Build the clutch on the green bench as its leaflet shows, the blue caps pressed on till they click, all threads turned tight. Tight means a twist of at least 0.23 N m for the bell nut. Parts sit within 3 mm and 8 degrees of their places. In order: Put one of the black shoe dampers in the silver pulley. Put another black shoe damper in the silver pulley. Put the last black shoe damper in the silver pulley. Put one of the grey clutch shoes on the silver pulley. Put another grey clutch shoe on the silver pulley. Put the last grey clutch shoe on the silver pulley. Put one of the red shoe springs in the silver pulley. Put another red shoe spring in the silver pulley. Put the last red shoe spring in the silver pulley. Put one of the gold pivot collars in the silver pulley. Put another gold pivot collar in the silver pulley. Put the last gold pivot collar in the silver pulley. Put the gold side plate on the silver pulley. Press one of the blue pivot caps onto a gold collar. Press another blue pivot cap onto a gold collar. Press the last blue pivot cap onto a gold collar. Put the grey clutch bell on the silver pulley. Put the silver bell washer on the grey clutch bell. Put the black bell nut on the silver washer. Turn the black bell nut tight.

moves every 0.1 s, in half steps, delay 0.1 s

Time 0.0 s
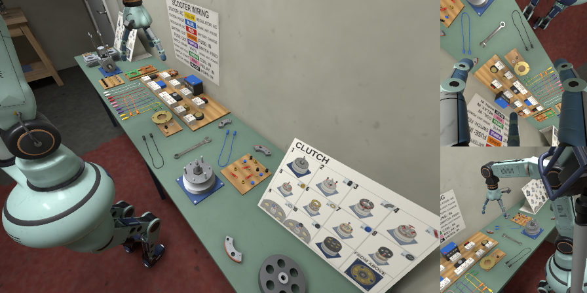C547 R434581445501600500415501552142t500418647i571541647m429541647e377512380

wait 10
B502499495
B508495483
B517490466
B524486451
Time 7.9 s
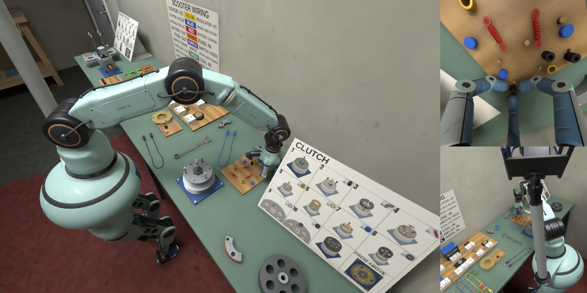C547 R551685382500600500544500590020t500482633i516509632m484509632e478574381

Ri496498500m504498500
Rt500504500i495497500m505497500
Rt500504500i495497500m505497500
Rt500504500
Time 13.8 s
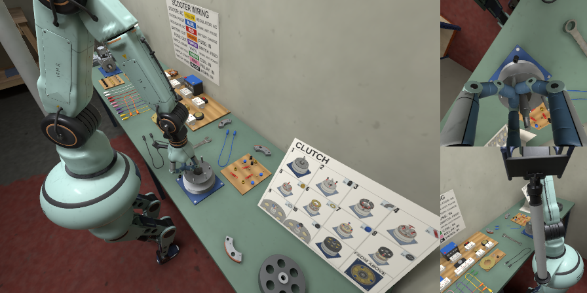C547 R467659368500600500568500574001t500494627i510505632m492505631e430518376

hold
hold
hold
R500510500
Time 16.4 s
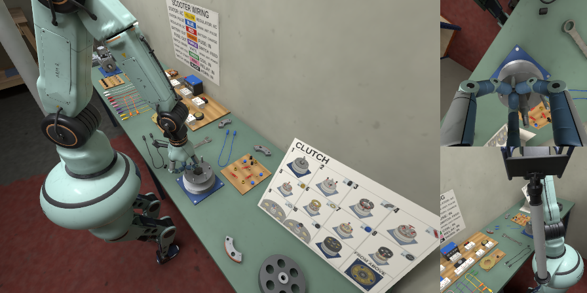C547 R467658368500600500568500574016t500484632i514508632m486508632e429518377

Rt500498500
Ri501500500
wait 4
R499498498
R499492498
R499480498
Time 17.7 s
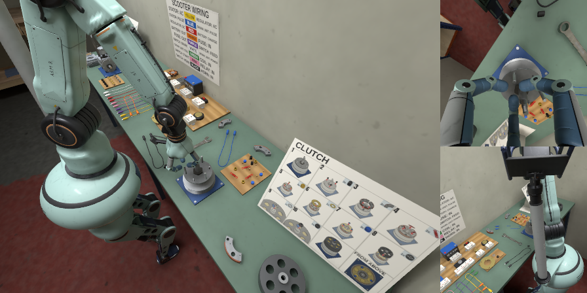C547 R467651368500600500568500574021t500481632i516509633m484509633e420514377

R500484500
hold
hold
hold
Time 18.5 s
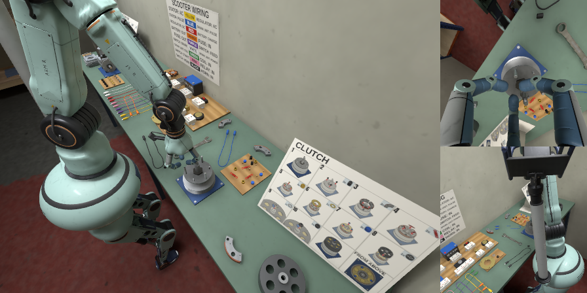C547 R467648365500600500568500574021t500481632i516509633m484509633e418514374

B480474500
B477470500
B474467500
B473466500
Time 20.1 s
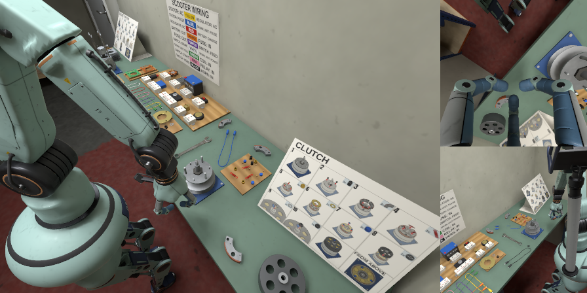C547 R467648326500600500568500574021t500481632i516509633m484509633e418514335

R501484502
R500484508
R499488517
R498498536500502500500
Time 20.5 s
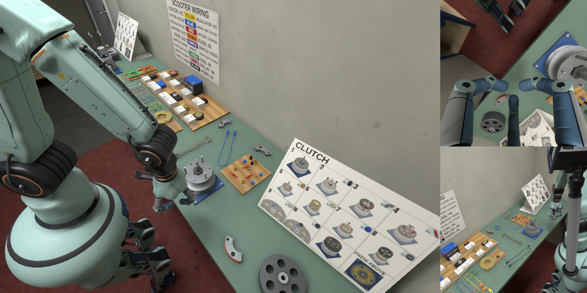C547 R467645328500600500568500574021t500481632i516509633m484509633e415513336

R497508553500504500500
R496514574
R494514589500504500500
R488516595
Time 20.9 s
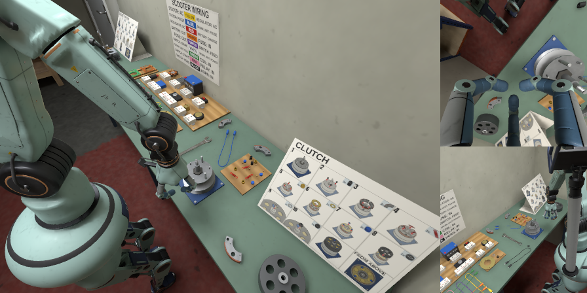C547 R466647343500600499570501572021t500481632i516509633m484509633e416514340

R480518597502504499500
R472518598502506501500
R465518595
R456520592502504499500
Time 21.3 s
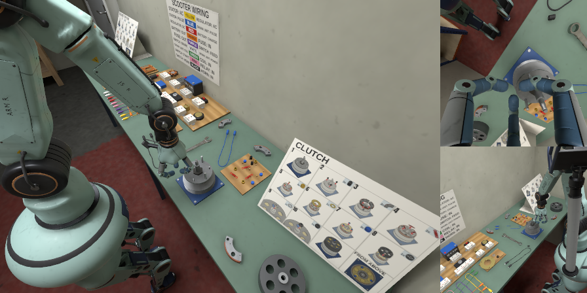C547 R461651365500600499572501569021t500481632i516509633m484509633e418515347

R448520586502504499500
R439520584502504501500
R437522577502506501500
R442536565
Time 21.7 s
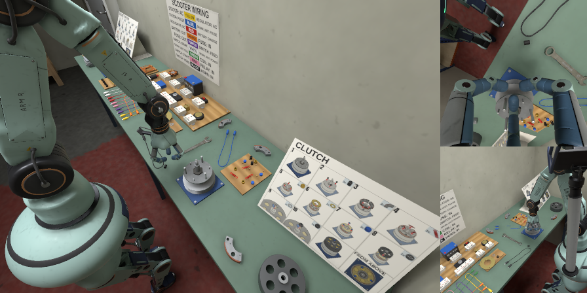C547 R448656383501600499575500567021t500481632i516509633m484509633e417517355

R449550554502504501500
R465568537502506501500
R479578523
R491574511502504499500
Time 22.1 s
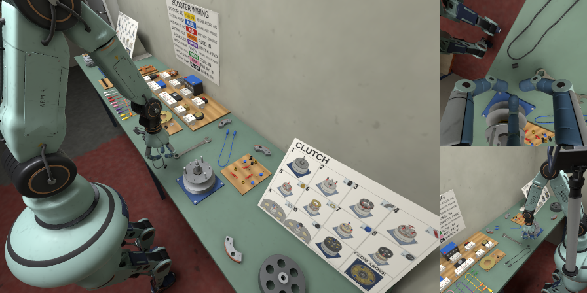C547 R440670392500600499576500564021t500481632i516509633m484509633e424525369

R497560503
R499542498
R499526498
hold
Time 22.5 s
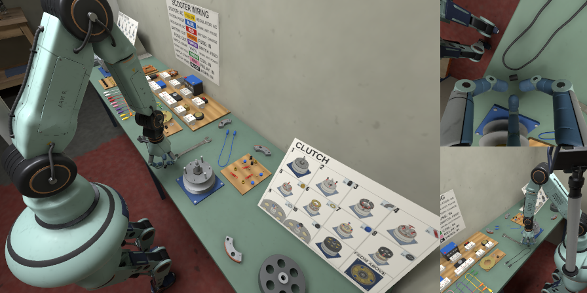C547 R440680392500600500577500563021t500481632i516509633m484509633e429532377

R500502500
hold
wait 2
R500500500500496500500t500496501i503502500m497502500
R500498500500490500500
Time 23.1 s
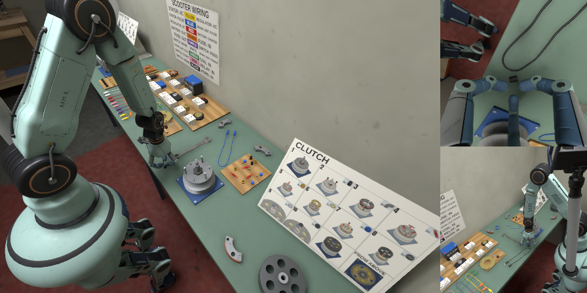C547 R440680392500600500577500564022t500481632i516509633m484510633e430532377

R500496500500480500500t500496500
R498498501500468500500
R494504502498456501500
R493508504498448501500
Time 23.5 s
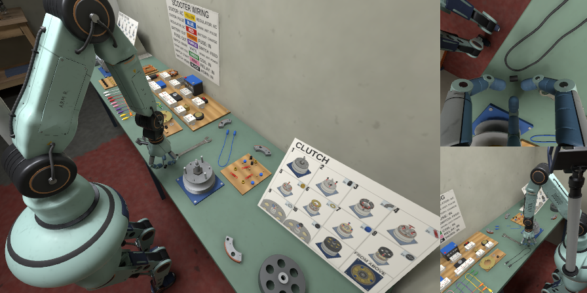C547 R439680392500600500563500577029t500477633i519511633m481511633e429532377

R493514504500436500500
R491516505501430502500
R493518504501434502500
R497516503500440500500
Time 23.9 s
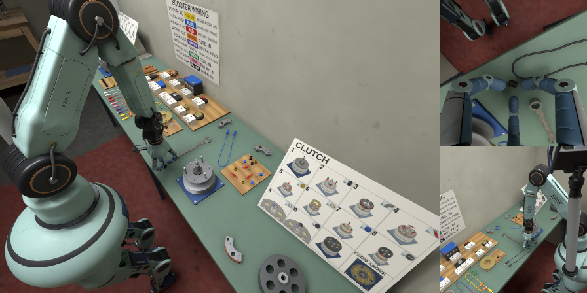C547 R438683393500600500520500598029t500477632i519511633m481511633e430535380

R498512501500452500500
R498510501500466500500
R500510500500480500500
R500510500500490500500
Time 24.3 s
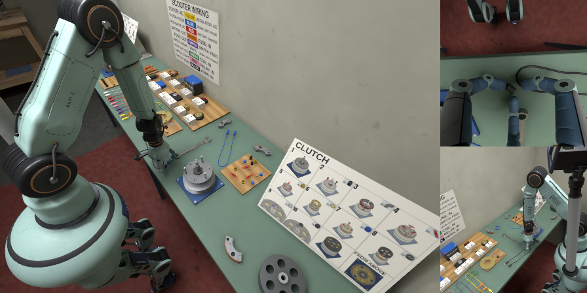C547 R437686394499600500487500599029t500477632i519511633m481511633e431537382

R500506500
hold
hold
R501500502
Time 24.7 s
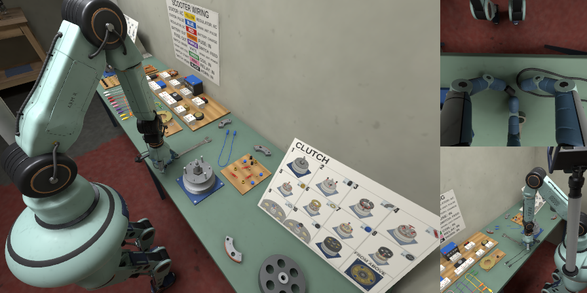C547 R437687394499600500485500599029t500477632i519511633m481511633e432538383

R502500506
R502500508501498498500
R501500510
R500496508
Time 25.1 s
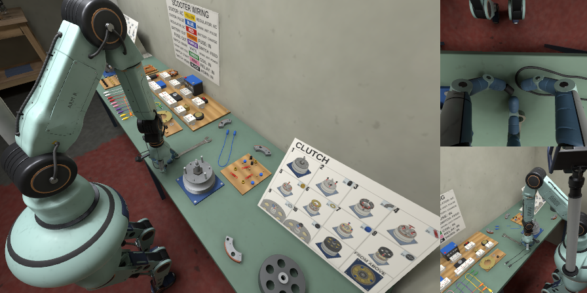C547 R437687395500600500484500599029t500477632i519511633m481511633e431538383

R500492506
R499492504
R500492506
R500492508
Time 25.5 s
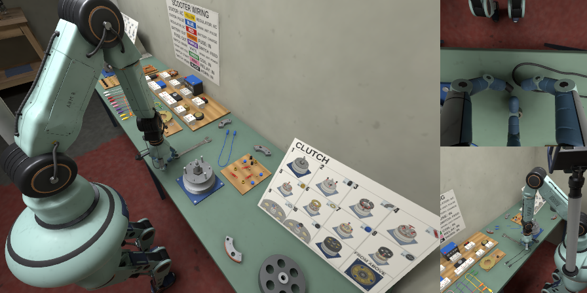C547 R437685396501600500484500599029t500477632i519511633m481511633e430537383

R500494508
R502496508
R503496510
R501496510
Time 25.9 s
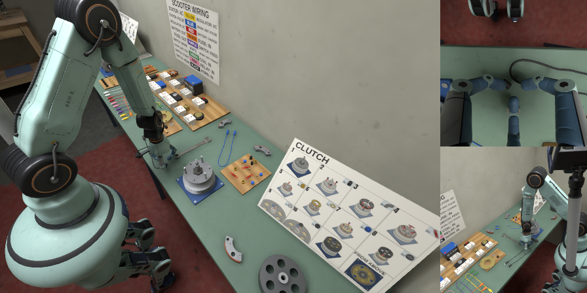C547 R438684398501600500484500599029t500477632i519511633m481511633e429536382

R501496510
R501498510
R500498508
R501494504
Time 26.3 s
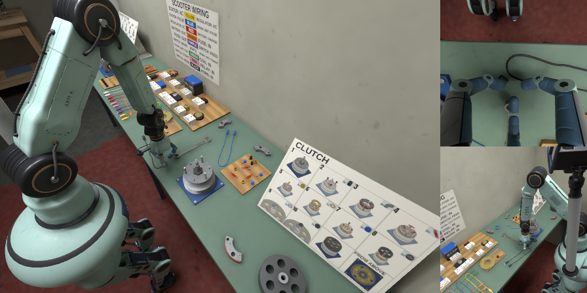C547 R438683400501600500484500599029t500477632i519511633m481511633e428536383

R500490500
R499490496
R499492498
hold
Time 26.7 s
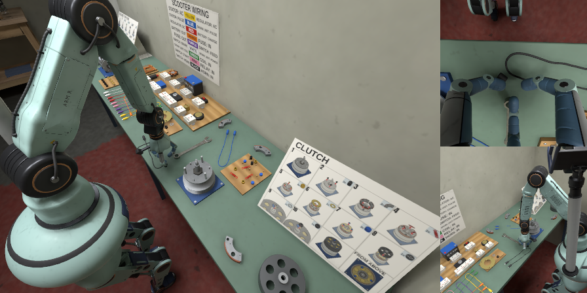C547 R438682400501600500484500599029t500477632i519511633m481511633e428534381

hold
hold
R499500498500506500500t500502500i498499499m502499499
R501500498500512500500t500505498i493496496m506496496
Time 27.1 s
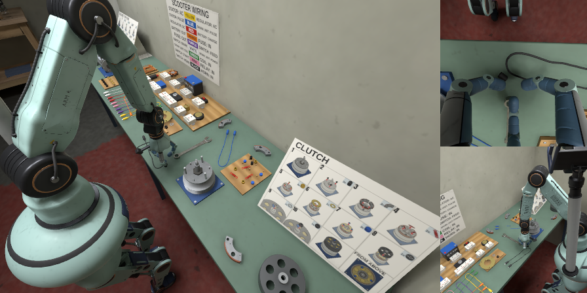C547 R438681400501600500486500599029t500477632i519511633m481511633e428534381

R501498496500520500500t500503499i497498498m503498498
R501498496500530500500t500505497i493496496m507496496
R502498493500542500500t500500501i500500501m500500501
R504498491501552502500t500503499i495497498m505497498
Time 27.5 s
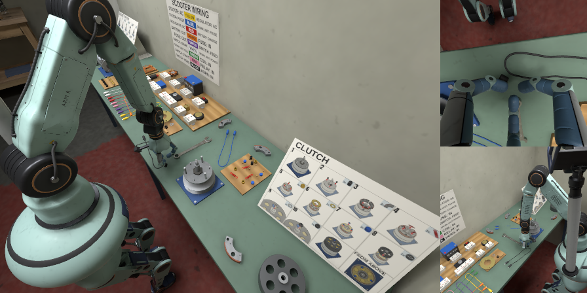C547 R438681399501600500508500600016t500482630i513507630m487508629e428534380

R503498489501556502500t500499502i501501502m499500502
R504498491500554500500i503502502m497501502
R502498493500546500500m496502503
R500498494500536500500
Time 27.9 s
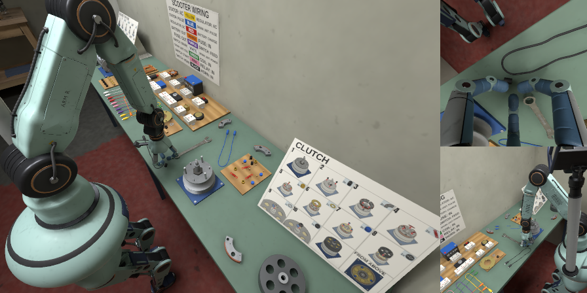C547 R439680397500600500546500589019t500482632i515509632m485508632e428533379

R501500496498524501500
R501500498498514501500
R502500499500506500500
hold
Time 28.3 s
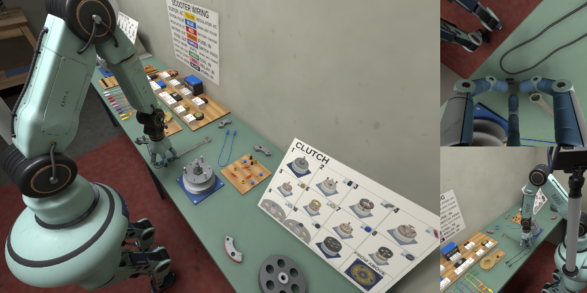C547 R439680396500600500557500582021t500481632i516509632m484509632e429533379

hold
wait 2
R499498498500502500500t500496500i504502500m496502500
R499496498500506500500
R503504495500510500500m497502500
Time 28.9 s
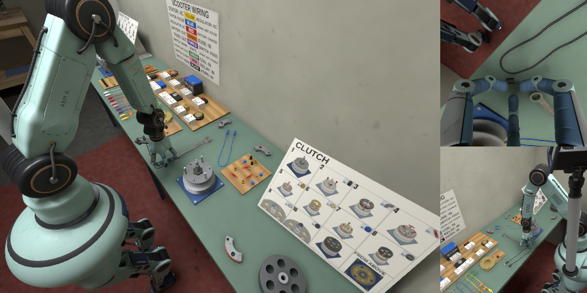C547 R439680396500600500559500581027t500479632i518510632m482510632e428533378

R505516490500514500500
R505526490500518500500
R504528493500516500500
R503522497502510499500
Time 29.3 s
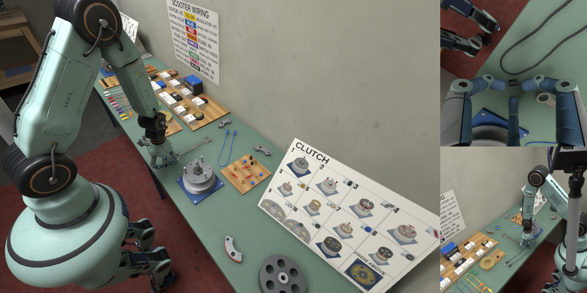C547 R440685394500600500568500573029t500477632i520511632m480511633e432536381

R502516499
R500508500500502500500
R500502500
hold
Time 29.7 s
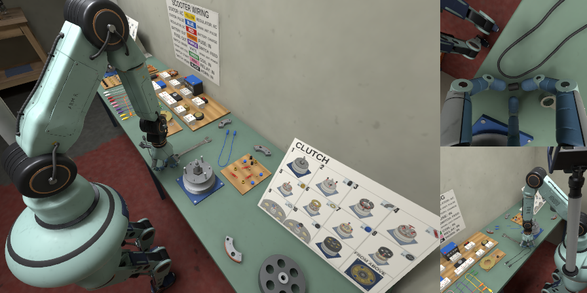C547 R440687394500600500570500572029t500477632i520511632m480511633e433538382

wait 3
R501500496499500498500
R502500491
R501500489499500498500
R502496491
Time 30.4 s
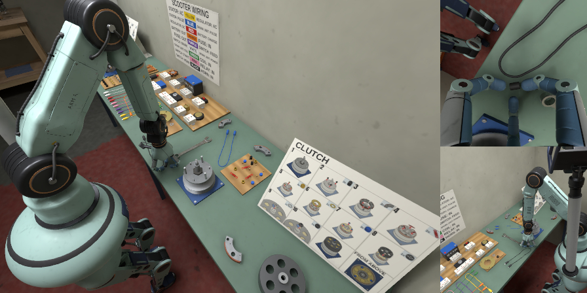C547 R440687393500600500570500572029t500477632i520511632m480511633e434538381

R500492494
R498492494
R500492492
R500492492
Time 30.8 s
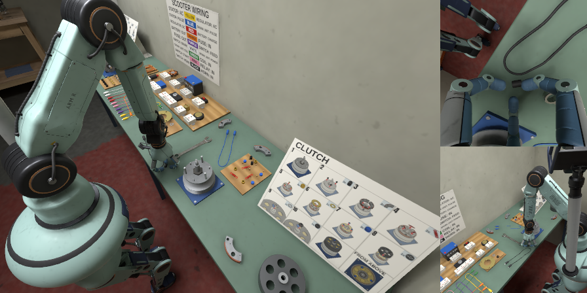C547 R440685391500600500570500572029t500477632i520511632m480511633e433536380

R500494492
R500496492
R500496492
R500496492
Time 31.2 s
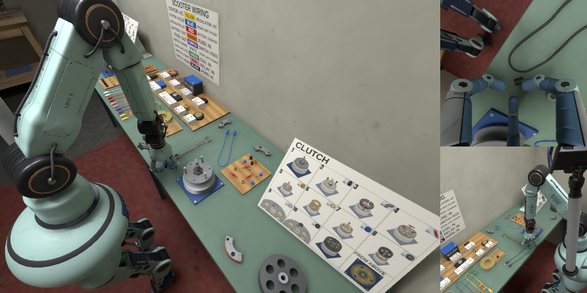C547 R440684390501600500570500572029t500477632i520511632m480511633e433535378

R499498490
R501498489
R502498491
R499494496
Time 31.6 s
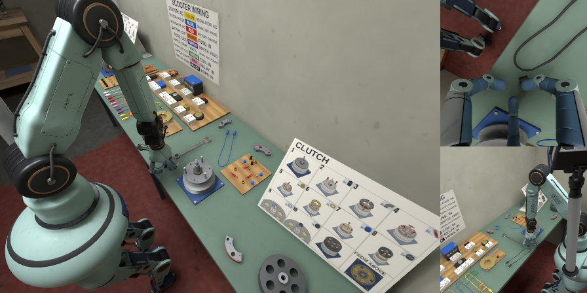C547 R440683387500600500570500572029t500477632i520511632m480511633e433534377

R498490501
R499488502
R499492502
hold
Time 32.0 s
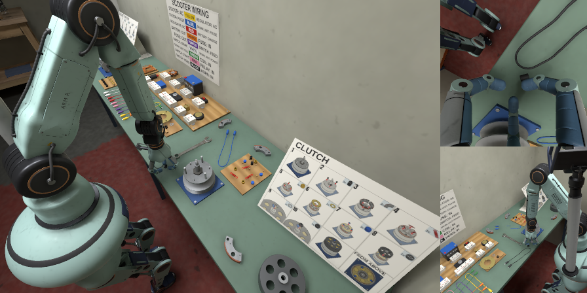C547 R440681387501600500570499572029t500477632i520511632m480511633e431533376

hold
hold
R498498507t500502500i499500500m502499500
R496496514499498502500t500505498i494497497m506497497
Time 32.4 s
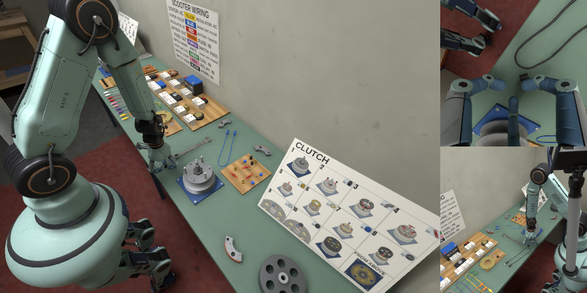C547 R440681388501600500570499572029t500477632i520511632m480511633e431532376

R493496519t500502499i498499499m502499499
R492496517501498502500t500505498i494496497m506497497
R495498510t500499501i500500501m500500501
Rt500503499i495497498m505497498
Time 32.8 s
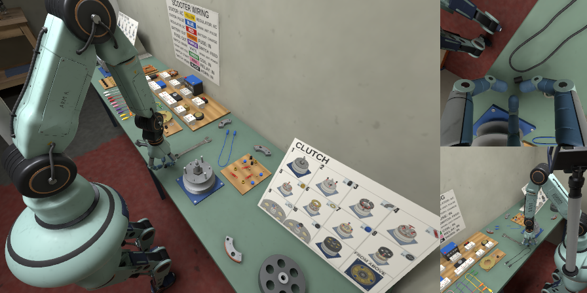C547 R439680391500600500569501573020t500482631i516509630m485509631e429532377

Rt500499501i500500501m500500501
R500500500t500504499i495497498m505497498
Rt500499502i502501503m497502503
Rm497502502
hold
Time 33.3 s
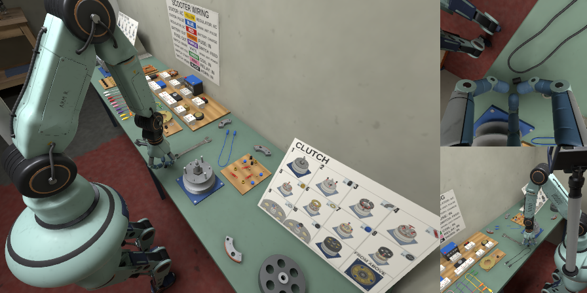C547 R439680391500600500569500573016t500483632i513507631m487508631e430532377

Ri502501501
Rt500495500i505503500m495503500
R500498500500502500500t500491500i509505500m492505500
R500496500500504500500
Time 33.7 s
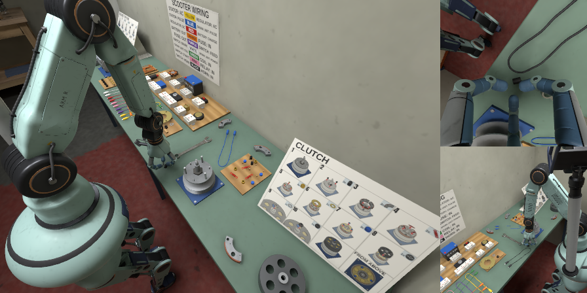C547 R439680391500600500569500572028t500477633i519511633m481511632e429532377

R502498499500508500500i505503500
R502504499500512500500
R500514500500516500500m499500500
R500522500499520498500
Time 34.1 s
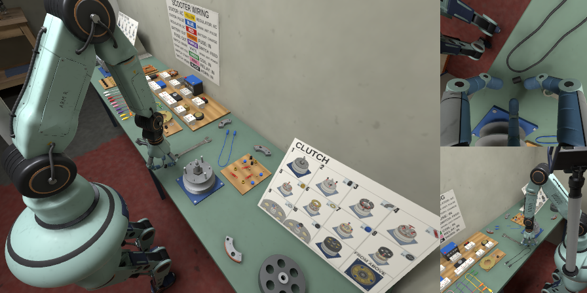C547 R439681391500600500575500566039t500473633i524514633m476514633e430533377

R502524499499520498500
R502522499501516498500
R500518500502510499500
R500514500
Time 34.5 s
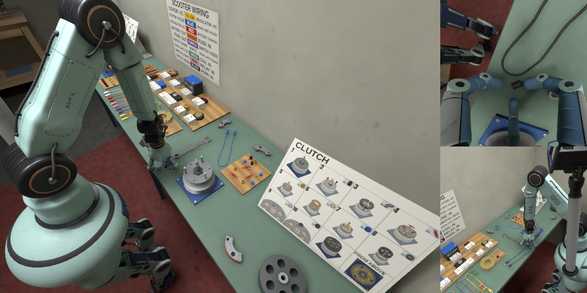C547 R439686391500600500582500557039t500473633i524514633m476514633e433537381

R501506502499502498500
hold
hold
hold
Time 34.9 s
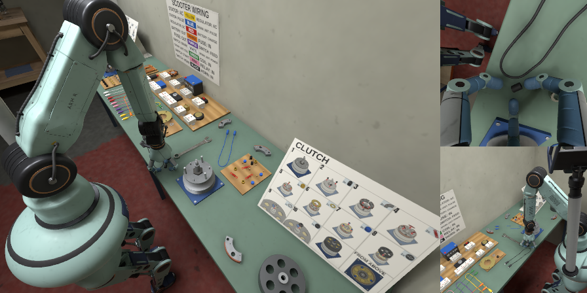C547 R439687391500600500583500556039t500473633i524514633m476514633e433538381

R501500498500500500500
R502500493
R502500491
R502498491
R500494492
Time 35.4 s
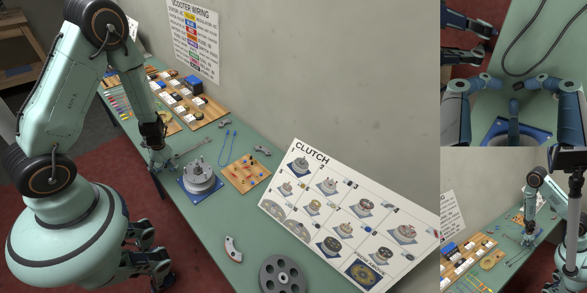C547 R439687390499600500583501556039t500473633i524514633m476514633e434537380

R500492492
R500492494
R500492494
R500494494
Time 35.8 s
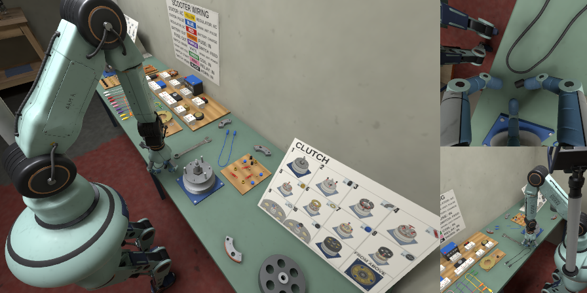C547 R439685388500600500583500556039t500473633i524514633m476514633e433536379

R500494492
R500494492
R501496489
R501498489
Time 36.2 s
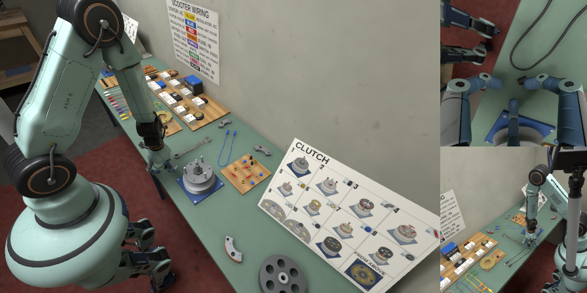C547 R439684387500600500583500556039t500473633i524514633m476514633e433535377

R502498491
R502498491
R500496494
R499492498
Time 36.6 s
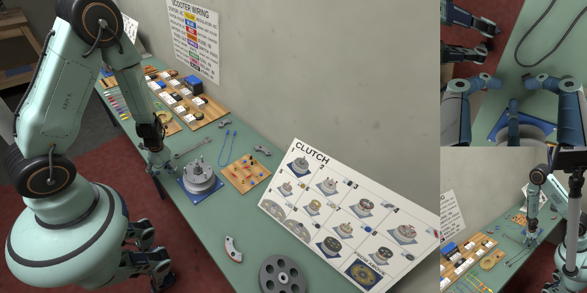C547 R440683385500600500583501556039t500473633i524514633m476514633e433534376

R500490500
R499490502
hold
R498498501
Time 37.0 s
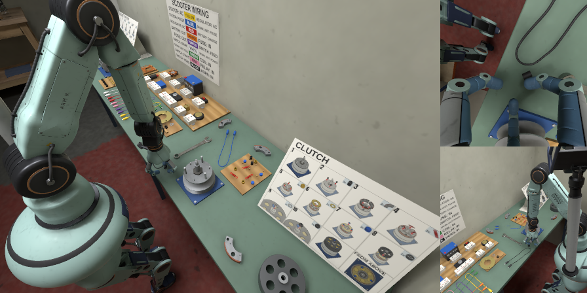C547 R440681385500600500583500556039t500473633i524514633m476514633e432532375

hold
hold
R499500504500500500500t500505500i496498500m504498500
R498500509500502500500
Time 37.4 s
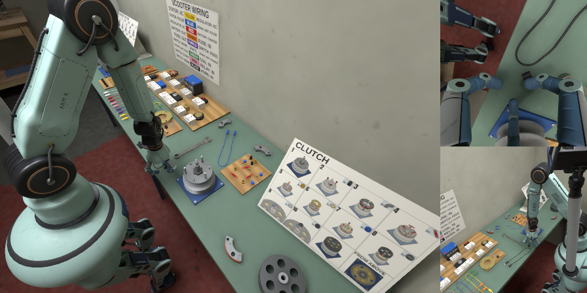C547 R439681385500600500583500556039t500473633i524514633m476514633e432532375

R498498515t500505500i496498500m504498500
R498496521500502500500t500503500i496497500m504497500
R497496520t500503500i496497500m504497500
R498498513t500503500
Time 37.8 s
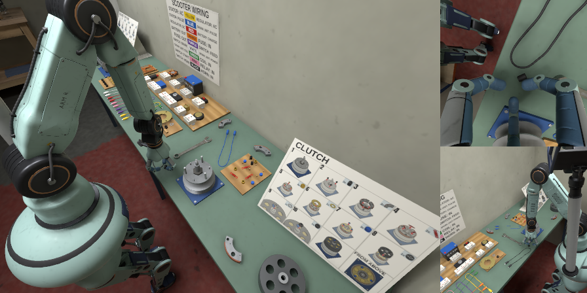C547 R439681389501600500584500555028t500478633i519511633m481511633e430532376

Rt500500499i498499499m502499499
R501500502500502500500t500503498i494497497m506497497
R500500500t500501499i497499499m502499499
Rt500504498i494497497m506497497
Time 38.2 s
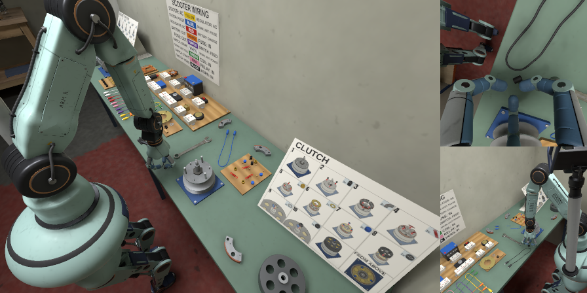C547 R439680390501600500584500554019t500481632i515508631m485508631e430532376

Rt500500502i502502502m498501502
Ri503502502
Rt500499501
Rm498501501
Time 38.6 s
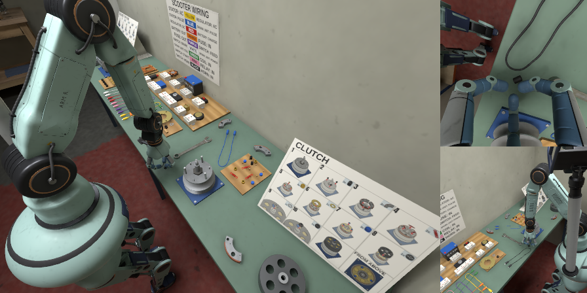C547 R439680390500600500584500554020t500482633i516509633m485509633e430532376

Rt500495500i505503500m495503500
R500498500500502500500t500490501i508504500m492505500
R500498500500504500500
R500500500500508500500t500495500m495503500
R501506502501514502500
